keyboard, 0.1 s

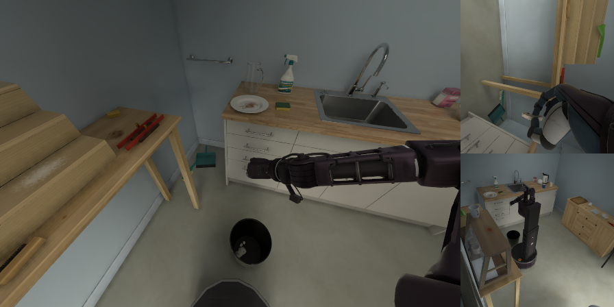R 90 426 343, 7 70 71, -100 9 2, 0, tips 14 28 91, 18 40 91, 5 37 58, -8 34 51, -18 34 47. Base. Head 0 45. Camera 1452, 0 71 71, 100 0 0

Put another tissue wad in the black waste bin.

> d12 f15 s1 k1 l1
